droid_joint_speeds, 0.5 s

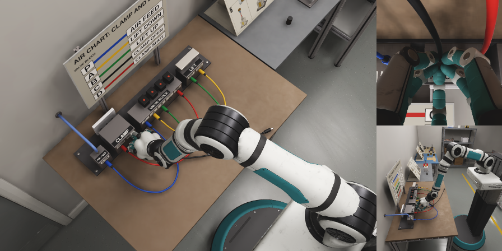R joints -14 65 98 22 -26 -45, 707 124 908, 67 0 -74, 60 59 54, 8, tips 0 -14 146, 15 -2 146, 6 8 144, -6 9 144, -9 -4 144. Torso joints 892. Base. Camera 240 367 2264, 25 -28 -93, -75 -66 0

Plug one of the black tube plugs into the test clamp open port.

[0.00, -0.01, 0.01, 0.00, 0.00, 0.00, 0.85, 0.000, -0.025, 0.005, 0.026, -0.010, 0.008, 0.016, 0.025, 0.007, -0.017, 0.023, 0.009, -0.028, -0.010, 0.008, 0.000, 0.000, 0.000, 0.000]
